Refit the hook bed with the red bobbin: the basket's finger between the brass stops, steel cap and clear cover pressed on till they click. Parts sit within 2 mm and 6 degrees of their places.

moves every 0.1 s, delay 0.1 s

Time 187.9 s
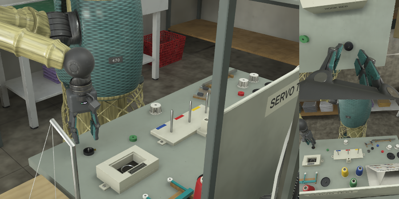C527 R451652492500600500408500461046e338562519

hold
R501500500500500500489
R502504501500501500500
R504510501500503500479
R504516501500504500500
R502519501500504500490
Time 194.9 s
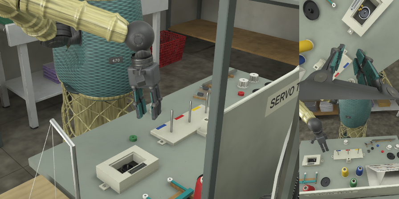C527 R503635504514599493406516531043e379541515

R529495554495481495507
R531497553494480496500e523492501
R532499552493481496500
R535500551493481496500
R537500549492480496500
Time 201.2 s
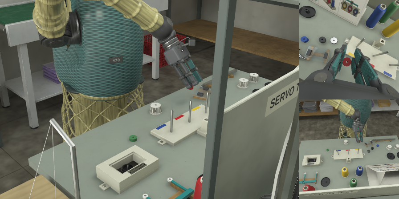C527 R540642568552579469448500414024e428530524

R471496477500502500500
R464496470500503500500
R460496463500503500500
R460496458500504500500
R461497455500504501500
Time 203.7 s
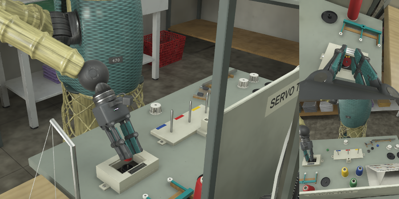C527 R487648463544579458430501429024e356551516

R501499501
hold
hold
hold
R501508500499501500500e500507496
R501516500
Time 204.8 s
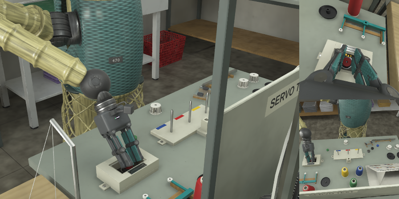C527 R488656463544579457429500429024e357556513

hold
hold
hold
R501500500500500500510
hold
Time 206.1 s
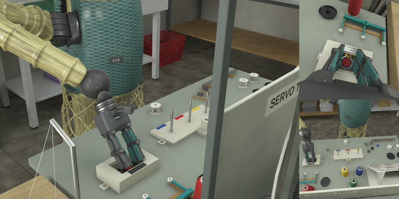C527 R488652463544579457429500429035e357554514

R514462518500502500505
R523464529500503501500
R529469538501504501509
R534475543501505500500
R535480545500505500504
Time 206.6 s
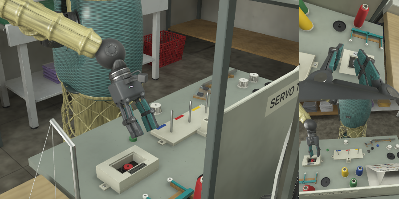C527 R500634480541579455425501434044e367540519

R535484546500504501500
R536487547500504501504
R536489547500505500500
R536491547501505500504
R536493547501505500500
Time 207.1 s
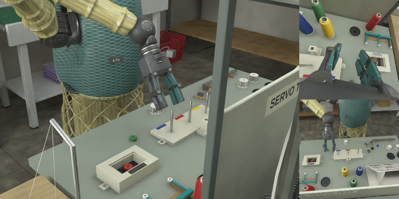C527 R519628505536580451419500441056e391527523

R537495547500505500500
R537497548500504500500
R537498548500504500500
R536501547500505499500
R537503547500505499500
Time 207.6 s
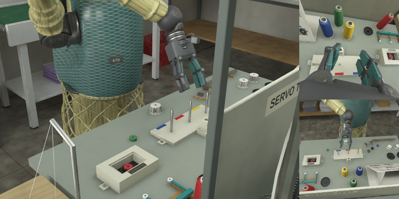C527 R538626531531579448414500449056e420519533

R537506547500505500500
R536509547500504500500
R535513546500504500500
R534517546500504500500
R533523543500504499500
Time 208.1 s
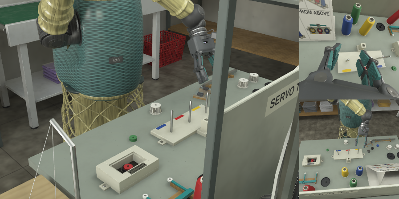C527 R557632557526579445410499457056e452519546

R531529539500504499500
R524535531500503500500
R517538523500503499500
R509532512500502499500
R503523504
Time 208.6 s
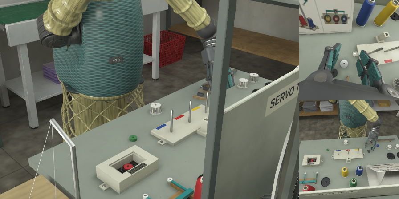C527 R569650572523579443407500463056e476528555

R500511501500500500500
hold
hold
hold
hold
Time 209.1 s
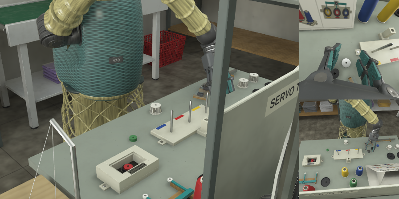C527 R569653572523579443407500463056e477530556

hold
R500500500
R500500499
hold
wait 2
R499507500500500500497
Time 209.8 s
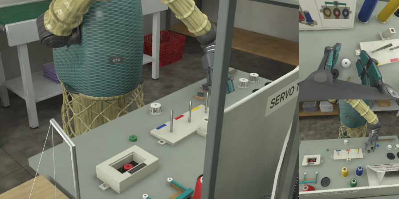C527 R569653572523579443407500463056e477530555

R498514501500500500494e505514490
R498517501e507518487
R499516499500500500497e506520485
R500513500e504520484
R500510500e503518486
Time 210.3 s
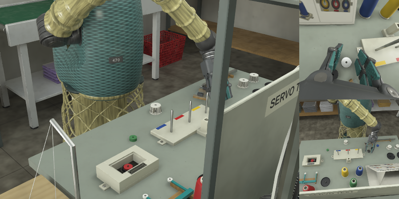C527 R568661572523579443407500463047e480539549

R500505500e501510492
hold
hold
R500500500500500500460
R500500500500500500460
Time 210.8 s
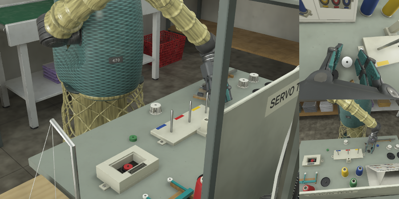C527 R568662572523579443407500463045e480541547

R500500500500500500460
R499500500500500500490
R499500500500500500490
R500500500500500500490
hold
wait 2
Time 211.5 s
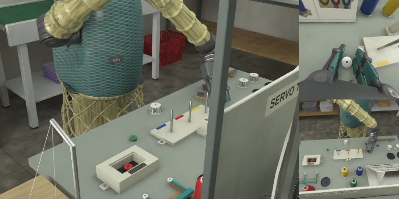C527 R568662572523579443407500463032e480541547

hold
R500489500
R498477500
R492464497500499500500
R484457492500497500500
R472457485501496500500
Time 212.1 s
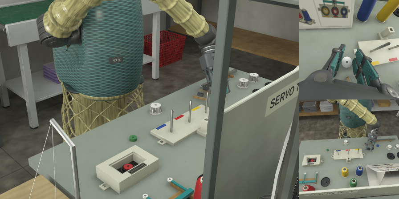C527 R565648571524579443408500461032e471533545

R462463479500496500500
R456471475500496500500
R453478472500496501500
R451484469501496501500
R450489468501496501500
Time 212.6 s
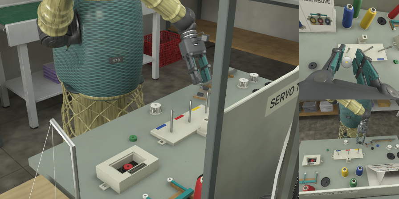C527 R542633557529579446412501453032e438523533

R451493465500496501500
R454496463500496501500
R456498460500496501500
R458500458500495500500
R461502455500495500500
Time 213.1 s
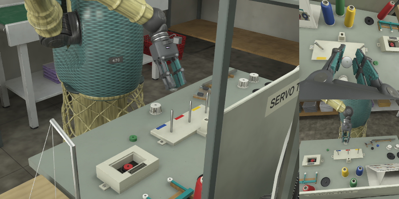C527 R517631536533580450416500445032e400526523

R463504453500496501500
R467506451500496501500
R471507449499495500500
R474508447499495500500
R477509446499496500500
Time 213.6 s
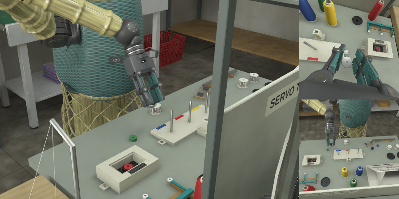C527 R500635508538580453422500438032e369538519

R480511445499496500500e466526495
R483512444499496500500
R484514444500496500500
R486515445500496500500
R488516450499497500500
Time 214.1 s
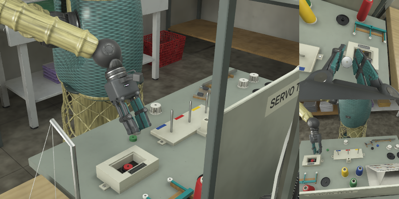C527 R491642478541580456427500432032e355550517

R490517457499497500500
R494515469
R496514482499499500500
R499508493
hold
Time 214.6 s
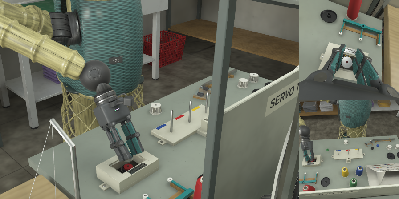C527 R487650463543579457429500429032e354556514

R501499501
hold
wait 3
R501499501
hold
hold
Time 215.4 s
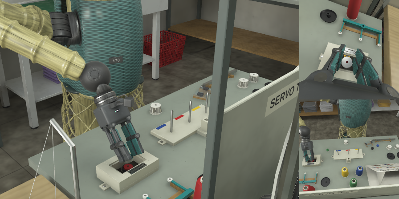C527 R488649463543579457429499429032e354556514

hold
R501508500
R501515500
R500516500
R500512500
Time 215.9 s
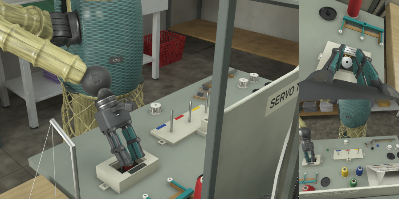C527 R488654463543579457429499429032e355558512

R500510501
R501511501
R500512501
R500516500501500500500
R500517500
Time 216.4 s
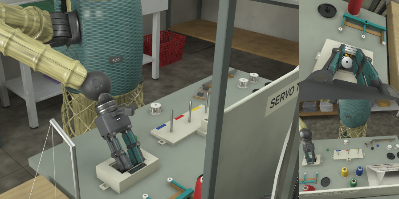C527 R488657463544578456429499429033e356560511

hold
hold
R499509501
R499505501
R499503502
R500501502501500500511
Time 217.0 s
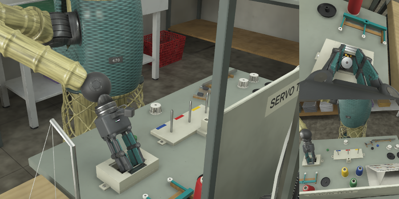C527 R488657463544579456429500429032e356560511

hold
hold
hold
R500499500
hold
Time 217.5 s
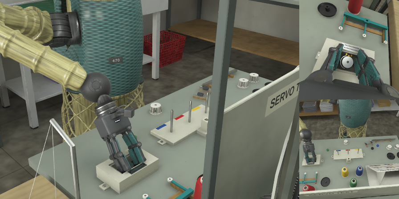C527 R488657463544579457429500429043e356560511

hold
hold
R500490500
R500481502e496492505
R502480512500499501500e497490506
R504486524501499502510e499490505
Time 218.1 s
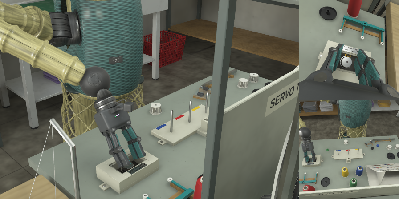C527 R488651465543579457430500429043e354557513

R505489538501498502500
R506491550502498503520
R508493558502497503500
R511495560502497503511
R511497561502497504500
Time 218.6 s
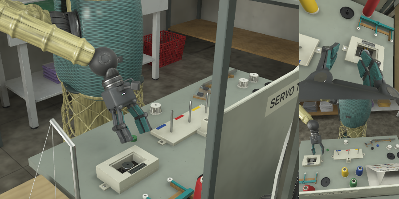C527 R491647492541582461433499426075e357550516

R513497561503496504511
R516498560503496504500
R518498559503496504511
R521499558503496504500
R524499558503496503500
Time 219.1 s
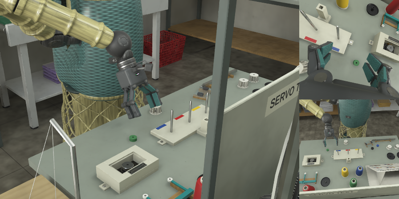C527 R499646524537587467438497422096e374539517

R528500556503496503500e550486500
R531501554504495504500
R534501552504495504500
R537501550503496503500
R540501548503496503500
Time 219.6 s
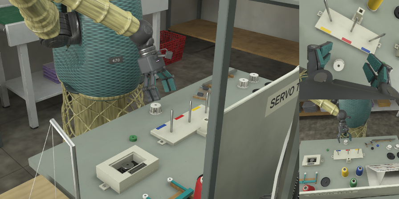C527 R516646553534590474444497417096e404531520

R542502546503496503500
R544502543503496502500
R545502542503495502500
R547503540503496502500
R548504539503496502500
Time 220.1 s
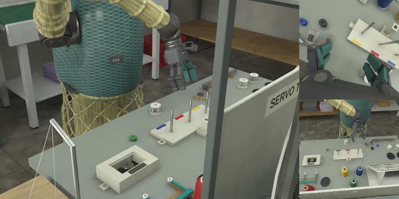C527 R539647577530593481450498413096e438530528

R545506536503496502500
R540507531503497501500e544515510
R530507522502498500500e533514507
R519508513
R509504506
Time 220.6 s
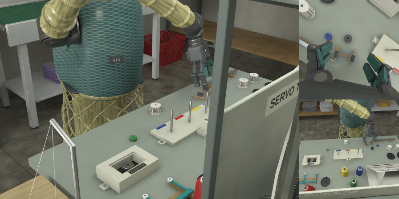C527 R557651592528595485454500411096e459536534

hold
R500500499
hold
hold
hold
hold
